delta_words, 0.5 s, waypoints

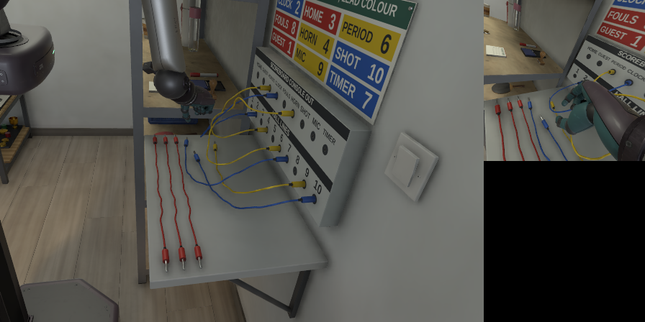R -91 420 945, -7 92 39, 56 -29 78, 13, tips 15 27 124, 15 67 125, 7 44 74, -10 40 66, -22 39 59. Base. Camera 607, 7 51 86, 99 -13 0

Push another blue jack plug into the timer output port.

R left 25 down 82 away 109 tipaway 6 cw 32 tipleft 17 close 1t500500500i500500500m500500500r500500500l500500500 B500500500
